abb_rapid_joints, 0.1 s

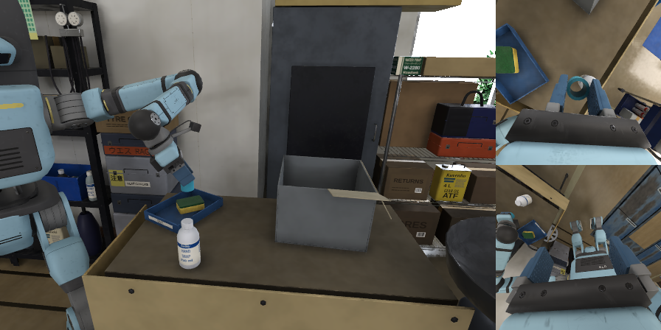R joints 145 -6 -127 50 -25 102 -137, 589 33 620, 0 0 -100, 0 -100 0, 94. L joints 115 58 -117 109 72 -95 -64, 586 436 248, 20 48 -85, 92 -38 0, 35. Torso joints 370. Camera 1269 94 569, -72 59 -36, 63 78 1
T_ROB_R: MoveAbsJ [144.7,-5.8,-127.4,49.9,-24.7,101.7,-136.7], vmax, fine, tool0;
T_ROB_R: g_MoveTo 94.0;
T_ROB_L: MoveAbsJ [115.4,57.9,-117.0,109.5,72.3,-94.7,-63.8], vmax, fine, tool0;
T_ROB_L: g_MoveTo 34.9;
Set_torso [369.9];

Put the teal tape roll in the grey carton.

T_ROB_R: MoveAbsJ [144.7,-6.0,-127.4,49.4,-24.7,102.0,-136.8], vmax, fine, tool0;
T_ROB_L: MoveAbsJ [120.0,60.0,-117.7,106.3,73.4,-95.8,-70.0], vmax, fine, tool0;
T_ROB_L: g_MoveTo 29.1;
Set_torso [368.2];
